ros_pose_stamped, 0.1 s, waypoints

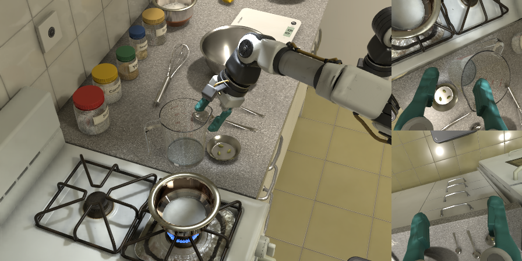R 339 -34 206, 0 0 -100, 0 100 0, 72. L 662 141 206, 45 24 -86, 75 -62 22, 44. Camera 405 854 939, 26 -65 -72, -93 -36 -1
right_pose: {position: {x: 0.3387, y: -0.0341, z: 0.2062}, orientation: {x: -0.001, y: -1.000, z: 0.001, w: 0.001}}
right_gripper: {position: 0.0720}
left_pose: {position: {x: 0.6617, y: 0.1411, z: 0.2056}, orientation: {x: -0.861, y: -0.435, z: -0.264, w: 0.007}}
left_gripper: {position: 0.0440}

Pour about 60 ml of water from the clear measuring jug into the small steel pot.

right_pose: {position: {x: 0.3391, y: -0.0341, z: 0.2063}, orientation: {x: -0.001, y: -1.000, z: 0.001, w: 0.000}}
left_pose: {position: {x: 0.6456, y: 0.1604, z: 0.2196}, orientation: {x: -0.861, y: -0.436, z: -0.263, w: 0.003}}
